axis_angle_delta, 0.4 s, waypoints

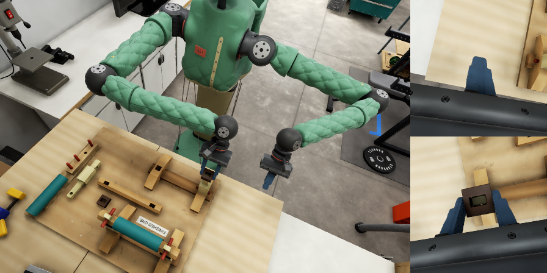R 714 261 221, 47 0 -88, 1 -100 0, 41. L 647 485 197, 57 1 -82, 2 -100 0, 0. Base. Camera 1084 326 1018, -54 -15 -83, -41 91 10

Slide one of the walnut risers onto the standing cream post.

right position: 0.0 0.0 -1.1; gripper: 0.1
left position: 0.0 0.0 0.0
base: 0.0 0.0 0.0
